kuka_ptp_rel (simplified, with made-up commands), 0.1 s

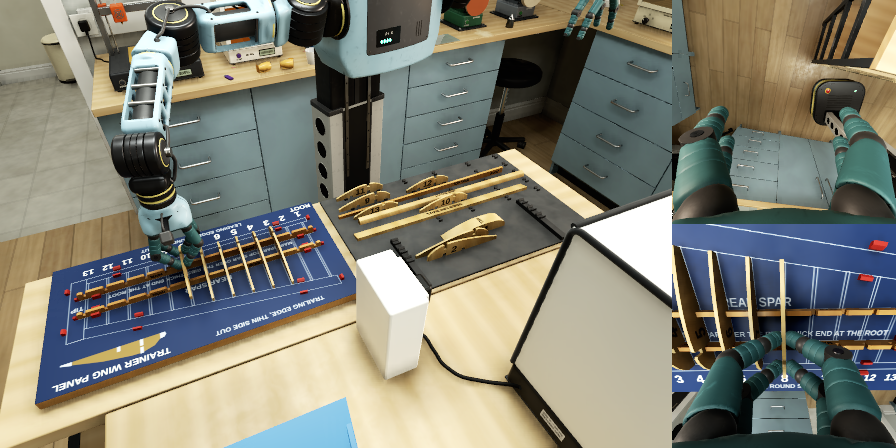R joints 67 102 -86 77 -81 73 -105, 295 -663 925, 0 0 -100, -20 -98 0, 0, tips 19 -7 130, 19 7 130, -19 8 131, -19 -7 131. L joints 57 115 -47 112 -73 96 -87, 303 505 1111, 0 0 -100, 0 -100 0, 112, tips 19 66 131, 19 -66 131, -19 -66 131, -19 66 131. Torso joints 732. Base. Camera 931 -715 1482, -64 40 -66, 55 83 -3

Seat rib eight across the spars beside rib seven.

R: PTP_REL {A1 -0.14, A2 -0.10, A3 -0.19, A4 -0.07, A5 0.10, A6 -0.32, A7 -0.02}
